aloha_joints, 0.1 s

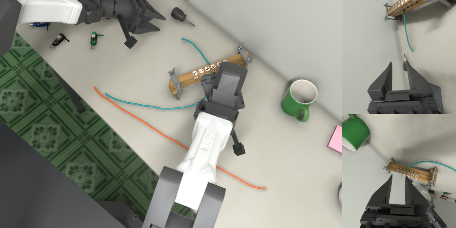R joints 17 29 97 8 86 -32, 574 -152 138, 67 28 -69, -64 68 -35, 34. L joints 4 47 85 -7 65 83, 656 149 132, 71 -46 -53, -52 15 -84, 38. Camera 177 -268 941, 31 24 -92, 62 -79 0
[0.067, 0.828, 1.481, -0.122, 1.142, 1.442, 0.50, 0.304, 0.513, 1.687, 0.132, 1.505, -0.564, 0.45]

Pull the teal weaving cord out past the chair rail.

[0.064, 0.789, 1.520, -0.114, 1.138, 1.440, 0.50, 0.304, 0.513, 1.687, 0.132, 1.505, -0.564, 0.45]
